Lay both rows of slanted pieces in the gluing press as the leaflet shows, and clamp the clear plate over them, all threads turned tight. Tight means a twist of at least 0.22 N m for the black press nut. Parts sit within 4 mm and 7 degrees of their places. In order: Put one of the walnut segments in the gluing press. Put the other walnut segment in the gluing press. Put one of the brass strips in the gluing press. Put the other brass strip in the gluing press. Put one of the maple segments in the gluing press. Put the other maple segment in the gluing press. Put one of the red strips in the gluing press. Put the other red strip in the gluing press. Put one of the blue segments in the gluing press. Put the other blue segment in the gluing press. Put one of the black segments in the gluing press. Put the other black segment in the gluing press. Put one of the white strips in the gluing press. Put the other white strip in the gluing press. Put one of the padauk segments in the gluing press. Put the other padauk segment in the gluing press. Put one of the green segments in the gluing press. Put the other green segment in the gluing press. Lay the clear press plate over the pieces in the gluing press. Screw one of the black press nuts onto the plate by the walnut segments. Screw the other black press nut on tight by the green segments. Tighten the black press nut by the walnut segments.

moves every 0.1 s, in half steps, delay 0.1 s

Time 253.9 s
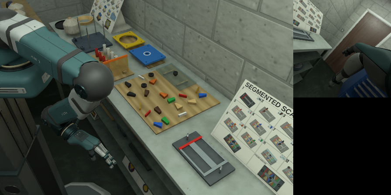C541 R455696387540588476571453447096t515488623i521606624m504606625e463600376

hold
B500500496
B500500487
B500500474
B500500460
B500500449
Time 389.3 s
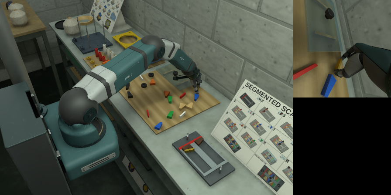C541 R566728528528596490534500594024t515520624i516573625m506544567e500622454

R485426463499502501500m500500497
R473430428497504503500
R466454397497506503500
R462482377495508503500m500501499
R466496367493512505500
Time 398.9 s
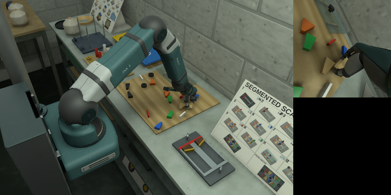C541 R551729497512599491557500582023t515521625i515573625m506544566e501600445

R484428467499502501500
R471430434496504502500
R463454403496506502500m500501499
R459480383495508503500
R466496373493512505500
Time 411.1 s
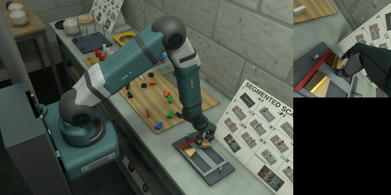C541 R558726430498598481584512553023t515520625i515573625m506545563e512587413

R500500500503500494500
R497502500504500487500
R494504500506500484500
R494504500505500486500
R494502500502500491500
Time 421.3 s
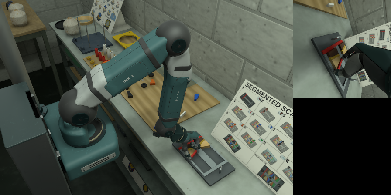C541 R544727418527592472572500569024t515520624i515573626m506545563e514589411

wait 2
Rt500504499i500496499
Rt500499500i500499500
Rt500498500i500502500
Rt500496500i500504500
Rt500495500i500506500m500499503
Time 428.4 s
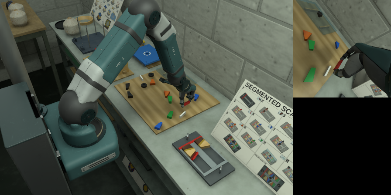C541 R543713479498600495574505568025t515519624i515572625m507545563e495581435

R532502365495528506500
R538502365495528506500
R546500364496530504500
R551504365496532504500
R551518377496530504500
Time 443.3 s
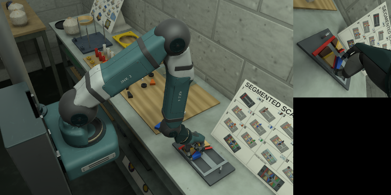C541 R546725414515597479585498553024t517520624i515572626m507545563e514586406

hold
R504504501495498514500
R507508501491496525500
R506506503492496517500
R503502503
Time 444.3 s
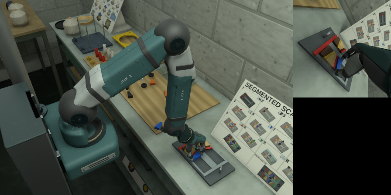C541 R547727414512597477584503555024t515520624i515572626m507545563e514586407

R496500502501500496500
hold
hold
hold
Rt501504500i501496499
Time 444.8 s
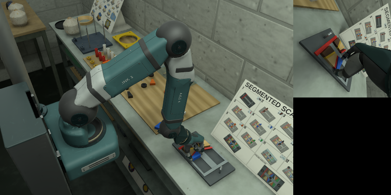C541 R546727415516596478584498555024t515520624i515572626m507545563e515588407

Rt500499500i500499500
Rt500498500i500502500
Rt500496500i500504500
Rt500494500i500507500m500499503
Rt500496500m500499506
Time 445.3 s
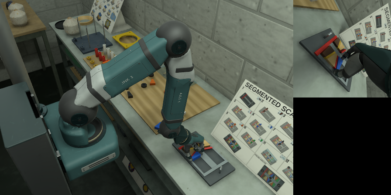C541 R546727415516596478584498555027t515518624i515575626m507545563e515588407

Rt500498500i500503500
Rm500500506
Rm500500506
hold
R500486500
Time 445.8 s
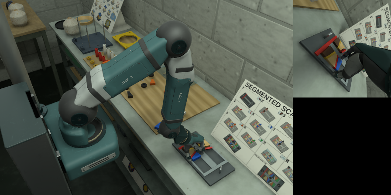C541 R546727415516596478584498555033t515514624i515580626m507544571e515588407

R500460500
R481444510500496500500
R448442528500490503500
R429458552502482504500
R428480572503476503500
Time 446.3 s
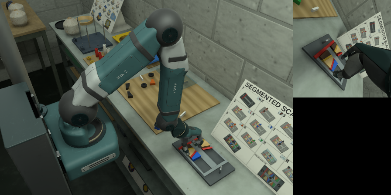C541 R541717417517596479582499558033t515514624i515580626m507544574e506577408

R430494590503472503500
R434500604502468504500
R431500610502466504500
R424502609502464504500
R426512600502468504500
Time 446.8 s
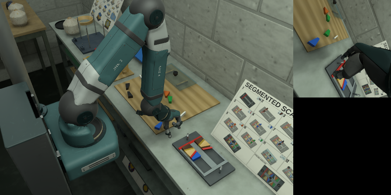C541 R523714441519597485563500577033t515514624i515580626m507544574e496574423

R441526593503472503500
R460540574503480503500
R477552547
R490544523501496501500
R493522510
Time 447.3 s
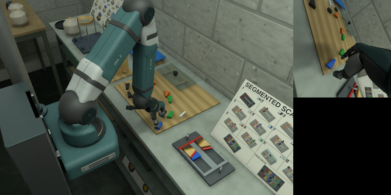C541 R510722461519598490545500589033t515514624i515580626m507544574e491582439

R496504504
hold
R499500501500500500500
R500500500
hold
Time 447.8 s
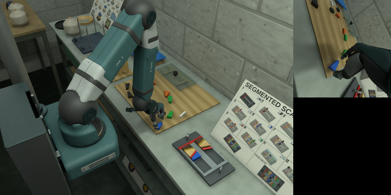C541 R510725462519598490545500590033t515514624i515580626m507544574e492584441

hold
hold
R503510500
R503520500
R503522500
R501520501
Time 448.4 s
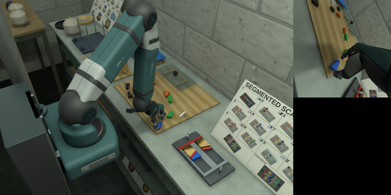C541 R510727462519598490545500589033t515514624i515580626m507544574e493586442

R500512500
hold
hold
Rt500505500i500495500
hold
Rt500505500i500495500
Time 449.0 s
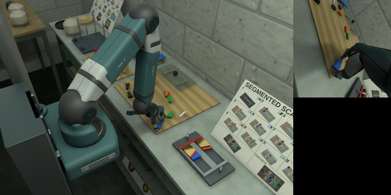C541 R510730462519598490545500589032t515515624i515579626m507544574e494589444

Rt500504500i500494500
Rt500504500
Rt500499500i500498500
Rt500504499i500495499
Rt501508499i501491498m500500497
Ri501492498
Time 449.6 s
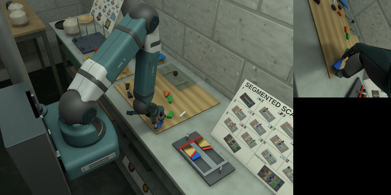C541 R510729462519598490545500589025t515518624i515573626m507544574e494589444

Rt501509499i501492499m500500497
Ri501492499m500500497
Rm500500497
Rm500500497
hold
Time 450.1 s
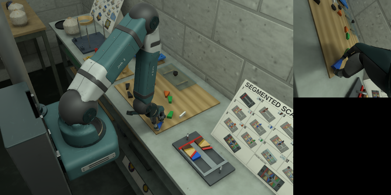C541 R510730462519598490545500589023t515520624i515572626m507544569e494589444

R500494500m500500497
R501468499
R505440491500502500500
R524426465499512501500m500501497
R543432434496522504500
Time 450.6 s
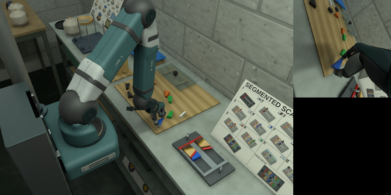C541 R511721461519598490546500589023t515520624i515572626m507544565e491582440

R566456411495532506500
R586482400495538506500
R604496402493538505500
R612500407493536505500
R620502417495532506500
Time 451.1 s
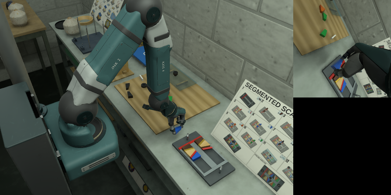C541 R532713438510598481571507570024t515519624i515572626m507545563e495572420

R625504426495528506500
R623518441496522504500
R611536454497516503500
R572554470499510501500
R532560485
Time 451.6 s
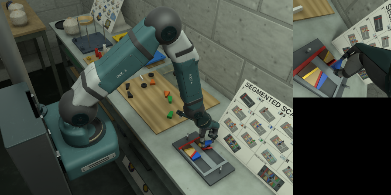C541 R561718423500597477584512553024t515520624i515572626m507545563e507579408

R508540494
hold
hold
R500502500
hold
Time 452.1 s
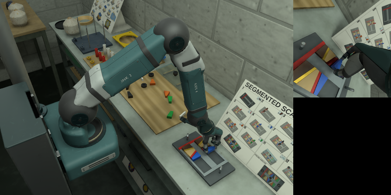C541 R563725422500597477584512553024t515519624i515572626m507545563e513586408

hold
hold
R501506499
R501512499
R503510500
R504502501500500497500
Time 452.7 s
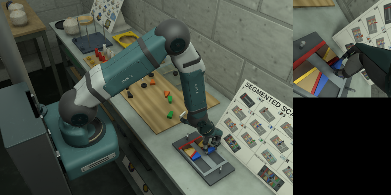C541 R563726422500597477584512553024t515519624i515572626m507545563e514587408

R501500501501500493500
R497502500504500487500
R494504500503500484500
R493504502503500484500
R492502503
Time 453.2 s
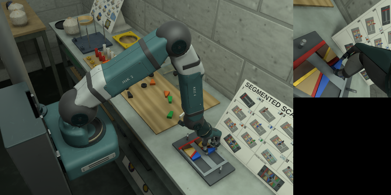C541 R563727422508597479585504553024t515519624i515572626m507545563e515589408

R495500503503500497500
R496498504
R496498504
R497500506
R497500506
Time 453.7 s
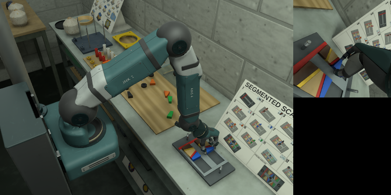C541 R562727423512597481585500553024t515519624i515572626m507545563e515589409

R497500503
R497502503501500501500
hold
hold
hold
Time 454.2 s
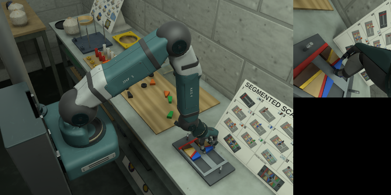C541 R562727424512598481585500553024t515519624i515572626m507545563e515589410

hold
Rt500504499i501496499
Rt499500500i500499500
Rt500498500i500502500
Rt500496500i500504500
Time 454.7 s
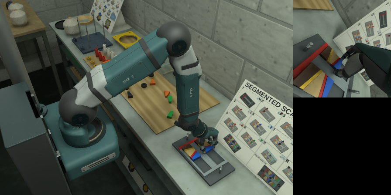C541 R562727424512598481585500553025t515519624i516572626m507545563e515589410

Rt500494500i500508500m500499503
Rm500499506
Rt500498500i500503500
Rm499500506
Rt500501500m499500506
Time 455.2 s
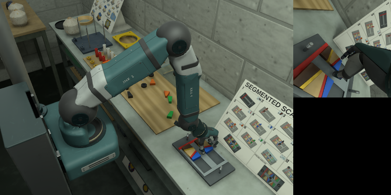C541 R562727424512598481585500553034t515513624i515580626m507544568e515589410

hold
R499484501m500500503
R499456501
R481440515500494500500
R450442541500486500500
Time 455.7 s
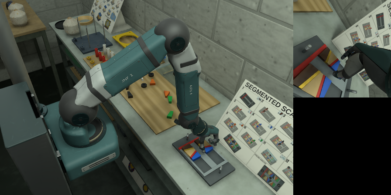C541 R562723424512598482585500553033t515514624i515580626m506543574e512585409

R426460562500480500500
R411482579499474501500
R404496586499470501500
R403500590500468500500
R403502593500466500500
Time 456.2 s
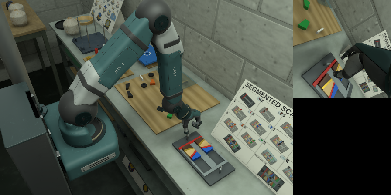C541 R542714440515597484572500569033t515514624i515580626m506543574e500576418

R402502598501464501500
R405502600501464501500
R407502602501464501500
R407502602501464501500
R408500603501466501500
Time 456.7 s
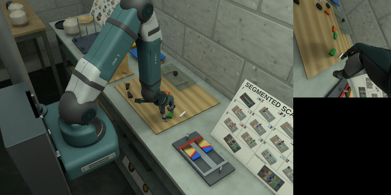C541 R518714465520597489546500589033t515514624i515580626m506543574e488575434

R411500606501466501500
R413502607500466500500
R414502608500468500500
R416502610501472501500
R417500611501474501500
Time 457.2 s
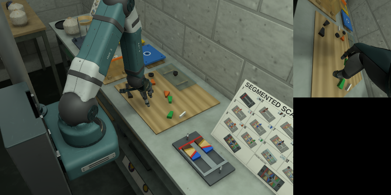C541 R496714493523597495517501599033t515514624i515580626m506543574e474577447

R418500609501474501500
R421500612501476501500
R423502613501478501500
R430510609501482501500
R436524601500484500500
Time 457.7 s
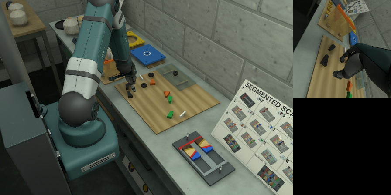C541 R475715525523597501493501600033t515514624i515580626m506543574e459585459

R452538578500488500500
R470552546
R485546519503498500500
R493524507
hold
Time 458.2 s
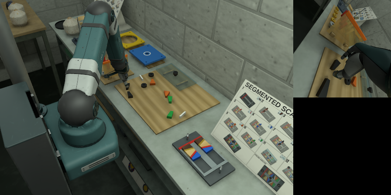C541 R466724539522597502486501599033t515514624i515580626m506543574e456596466

hold
R499500499500500500500
hold
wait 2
R504508501
R504516504
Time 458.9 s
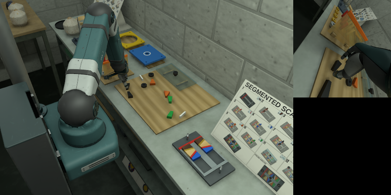C541 R466725539522597503485500599033t515514624i515580626m506543574e456596466

R503520503
R501520499501498499500
hold
R500504500500500500500
hold
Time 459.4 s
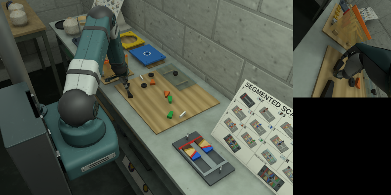C541 R466729539523597504485500599033t515514624i515580626m506543574e456600468

hold
Rt500505500i500495500
hold
Rt500505500i500494500
Rt500504500i500495500
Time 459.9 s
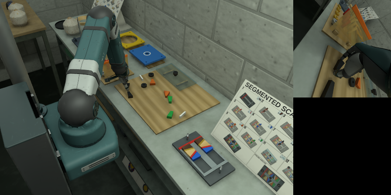C541 R466730540523597503485500599027t515518625i515576626m506543574e456600468

Rt500504500
Rt500501500
Rt500505499i500494499m500500499
Rt501507499i501491498m500500497
hold
Rt501509498i501490498m500500497
Rt500509498i500491498m500500497
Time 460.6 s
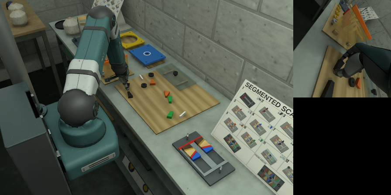C541 R466730540523597503485500599023t515519625i516572625m506544572e456600468

Rm500500497
Rt500509499m500500497
hold
R500494500m500500497
R501468499
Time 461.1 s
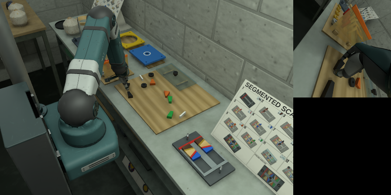C541 R466729540523597503485500599023t515519624i515571625m506544567e456600468

R502440491m500500497
R514426464500504500500
R529430432497508500500
R543454404497512500500i502492499m500501498
R553482387497514500500
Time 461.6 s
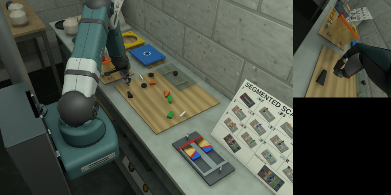C541 R470714530523597502489500599023t515519624i514571625m506544564e457586460

R558496378494518500500
R561500378494520500500
R565502379494522500500
R570502380494524500500
R573500380494528500500
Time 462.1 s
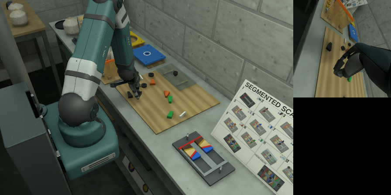C541 R485713497522597495507504600024t515520624i516572626m506545562e466576449

R574500381496530502500
R577502381496532502500
R581502382494534500500
R583500383494536500500
R584500385496538502500
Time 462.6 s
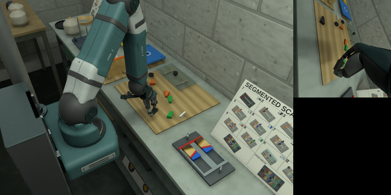C541 R504713467518597486535507593024t515520624i516572626m506545562e479571437

R588500383496542502500
R591500383496542502500
R593500384497542500500
R594500386497540500500
R594500386496540502500
